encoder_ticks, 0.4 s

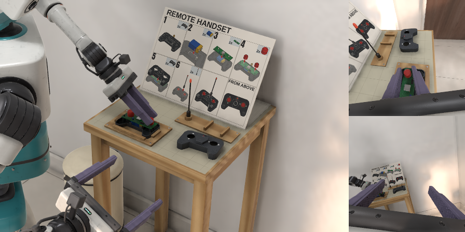R joints -39 6 69 134 -56 79 -40, 274 -341 244, 82 56 -7, 50 -78 -38, 128. L joints 84 65 -115 123 -148 29 51, 479 167 52, 55 -44 -71, -62 -78 0, 29. Torso joints 363. Base. Camera 1 -1267 1051, 30 78 -55, 94 -34 4
1602,2119,2839,3573,1406,2944,1590,128,2999,2787,740,3447,370,2379,2634,29,363,0,0,2048

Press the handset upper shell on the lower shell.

1603,2118,2835,3569,1403,2944,1586,128,3074,2763,716,3447,446,2387,2603,68,365,0,0,2048
